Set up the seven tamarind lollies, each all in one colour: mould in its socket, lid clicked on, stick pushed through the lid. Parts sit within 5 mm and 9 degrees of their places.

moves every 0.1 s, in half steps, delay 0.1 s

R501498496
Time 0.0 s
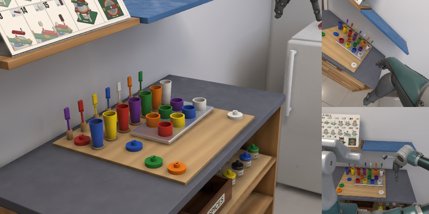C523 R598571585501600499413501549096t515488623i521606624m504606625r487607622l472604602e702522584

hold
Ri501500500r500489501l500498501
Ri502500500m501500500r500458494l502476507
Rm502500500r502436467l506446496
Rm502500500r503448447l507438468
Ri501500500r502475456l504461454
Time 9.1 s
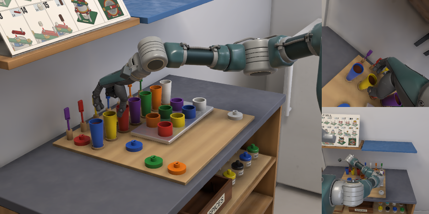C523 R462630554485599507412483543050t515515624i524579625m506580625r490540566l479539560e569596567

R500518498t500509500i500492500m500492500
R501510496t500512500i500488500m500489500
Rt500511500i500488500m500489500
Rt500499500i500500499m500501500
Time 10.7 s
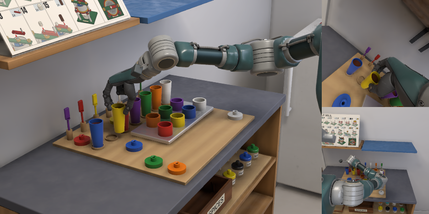C523 R472625555484598507412482543032t515524624i524570625m506572625r490540558l479540553e577597573

R597466515e574486546
R600470521500500498500r500501499l500501499
R600476532
R596482537
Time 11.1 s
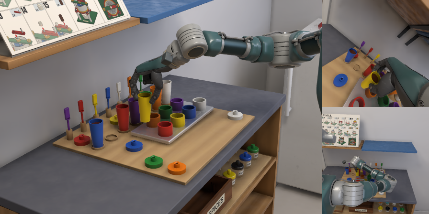C523 R492619559484598508412482543032t515524624i524570625m506571625r490541557l478541551e594594582

R593492542r499502499
R581500540
R563504532
R537504518
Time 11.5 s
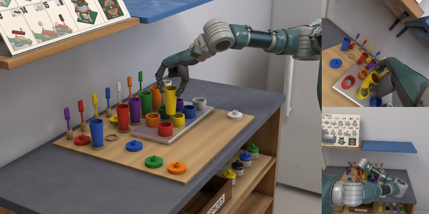C523 R509619568484598508412482543032t515524624i524570625m506571625r490543556l478542551e612591587

R515502505
R504500499
R500498498502502500500
Re502492502
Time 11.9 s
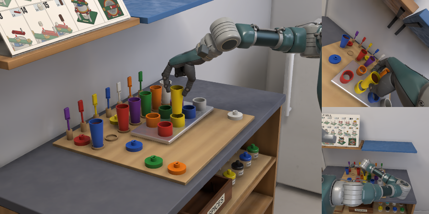C523 R510619569484598508412483544032t515524624i524570625m506571625r490543556l478542551e615590587

hold
hold
hold
R501508496497500497500
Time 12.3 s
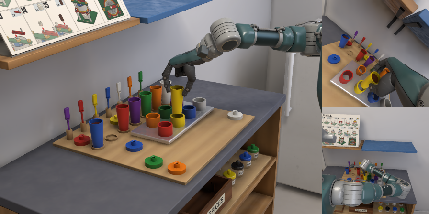C523 R510619569484598508412482544032t515524624i524570625m506571625r490543556l478542551e615589588

R501520496495500497500
R501532496
R501538496
R501536496
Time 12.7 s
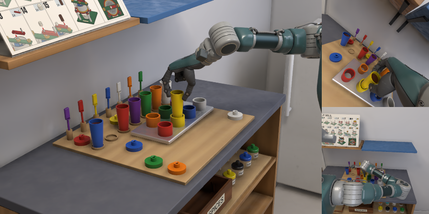C523 R511625568486599506412485544032t515524624i524570625m506571625r490543556l478542551e615591587

R501530496t501510498i499495499m500495499
R500518498t500503500i500498500m500498500
R500508498t500499500i500501500m500501500
Rt500499500m500501500
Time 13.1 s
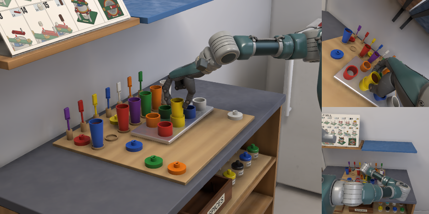C523 R511629568486599506412485544034t515522624i524570626m506572625r490543556l478542551e616593586

Rt500499500i500502500m500502500
Rt500498500i500503500m500503500
Rt500494500i500507500m500506500r500499501l500499501
Rt500493500i500507500r500499502
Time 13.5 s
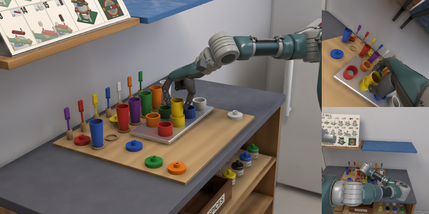C523 R510630569486599506412485544040t515520624i524574626m506576625r490543556l478542551e616593586

Rr500498506l501498505
Ri499502500r500499504l501499504
R501486494l501498504
R502464490r500498503l501498503
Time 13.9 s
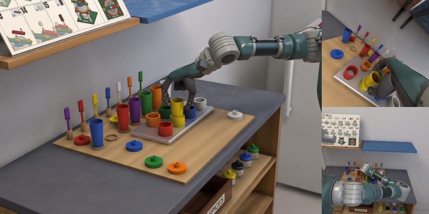C523 R511629568486599506412485544050t515514624i524579625m506579625r490541561l479539555e616593586

R491444484r500498503l501499503
R476440477502498500500r500499503
R448450477r500500502
R418468482502500502500l500501501
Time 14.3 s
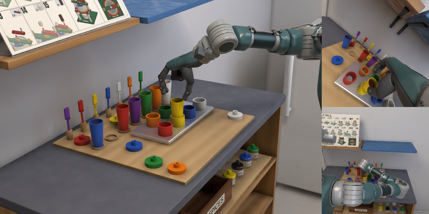C523 R506618565485599507411484544050t515514624i523579625m506579625r490539564l479538558e608591586

R397488492502500502500r500501501e407506478
R392506499r500501501e409504474
R397516505502500500500l500500501
R400526507r500500501
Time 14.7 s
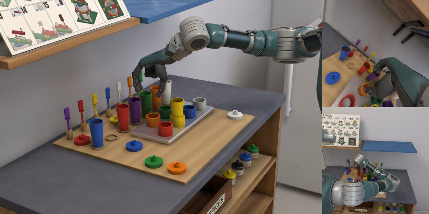C523 R484619565485599507411483544050t515514624i523579625m506579625r490540566l479539559e589592581

R414530508
R435530509
R460520506
hold
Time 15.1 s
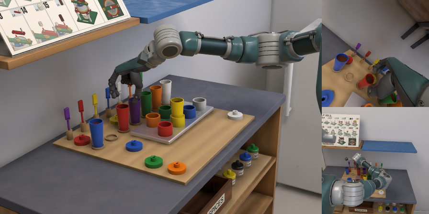C523 R470624567485599507412483544050t515514624i523579625m506579625r490540566l479539560e578594575

hold
hold
R500500498
hold
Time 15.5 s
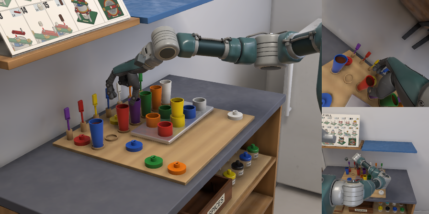C523 R470624567484598508412483544050t515514624i523579625m506579625r490540566l479539560e578594575

hold
hold
R500518498
R500536498
R500542498
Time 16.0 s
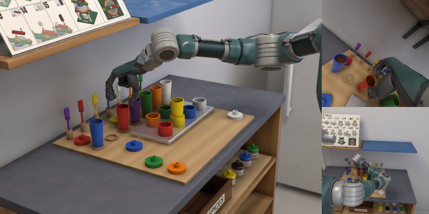C523 R470626567484598508412483544050t515514624i523579625m506579625r490540566l479539560e578594575

R500532498t500503500i500497500m500498500
R502518498t500509500i500492500m500492500
R503510497t500512500i500488500m500488500
Rt500511500i500488500m500488500
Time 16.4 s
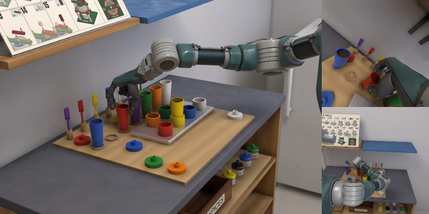C523 R470632567484598507412483544036t515521624i523572626m506572625r490540566l479539560e579598573

R500500498t500501500i500499500m501500500
Rt501506499i500499499m500500499r500500498l500500498
Rt501513497i499497498m500498498r500500497l501500497
Rt501513497i499495498m499495498
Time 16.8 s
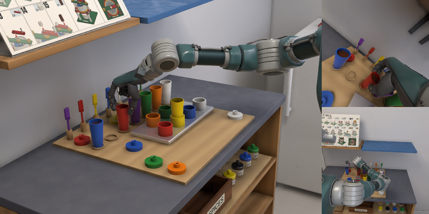C523 R470633567484598508412483544034t515522625i524571626m506572625r490540565l479539559e579598573

Rt501514497i499492499m500492498r500500497l501501497
Ri499491499r500500497
R501490496l500500498
R503478497i499492498r500500497l500500498
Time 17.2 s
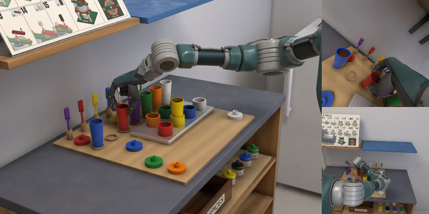C523 R470632567485599507412483544032t515523624i524570626m506571625r490540561l479540555e579598573

R508464493e500480510
R517454489t501514497r500501497l500501498
R532446482
R551442474
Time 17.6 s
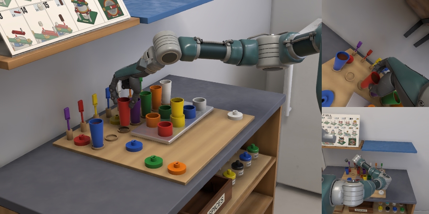C523 R472626566484598508412482544032t515523624i524569625m506571625r490540558l479540553e580595575

R570450468r500501498l500501498
R584462461
R589480458
R589498458r499502499e555504518
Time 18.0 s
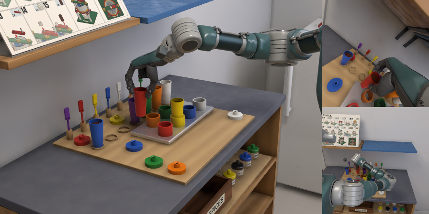C523 R486617560484598508412482544032t515523624i524569625m506571625r490541556l478541551e587593580

R577514463e552504515
R557520471498500498500
R535518481
R515508489
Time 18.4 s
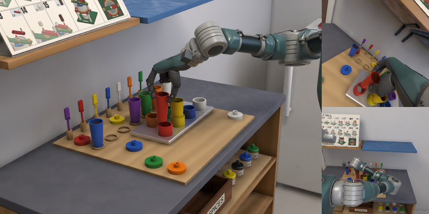C523 R501619553485599507412483544032t515523624i524569625m506571625r490543556l478541551e598595583

hold
hold
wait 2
R500506498
R500516498500500498500
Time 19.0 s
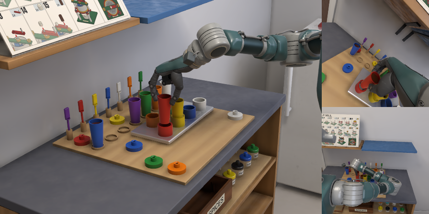C523 R501620553485599507412484544032t515523624i524569625m506571625r490543556l478541551e598595583

R500530498
R500536498
R500536498
R502530498t501511498i499495499m500495499
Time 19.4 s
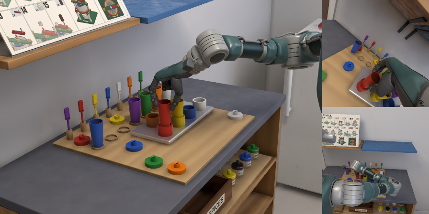C523 R501625553486599507411484544032t515523624i524569625m506571625r490543556l478541551e599597582

R501518496t500504500i500498500m500498500
Rt500499500i500501500m500501500
R500502498t500499500i500501500m500501500
Rt500498500i500502500m500502500
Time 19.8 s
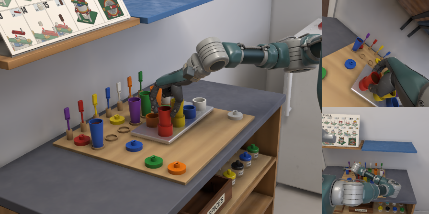C523 R501629553486599507411484544035t515521625i524571626m506572625r490543556l478541551e600599581

Rt500498500i500502500m500502500
Rt500494500i500506500m500506500r500499501l500499501
Rt500494500i500507500m500506500r500499502l501498503
Rr500498506l501498505
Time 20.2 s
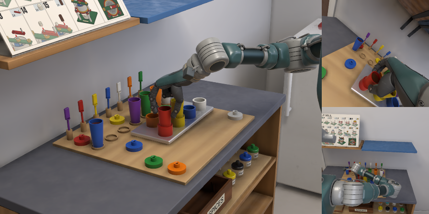C523 R501630553486599507411484544043t515518625i524575626m506576625r490542556l478541551e600599581

Rr500499504
R499490494m500501500r501497504
R499468485r500498503l500500502
R487450473r500499503
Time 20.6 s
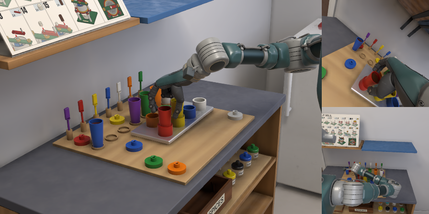C523 R501629553486599507411484544049t515514625i524579626m506579625r490540562l479539556e599598581

R463448461l500500502
R432460455502500500500e417490476
R407476458r500501502l501500502e405490465
R393492467
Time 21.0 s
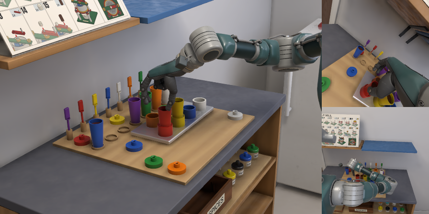C523 R492620546486599508411484544050t515514625i524579626m506579625r490539564l478539558e584596577

R387502474500500502500
R388510480
R389518484
R398520490
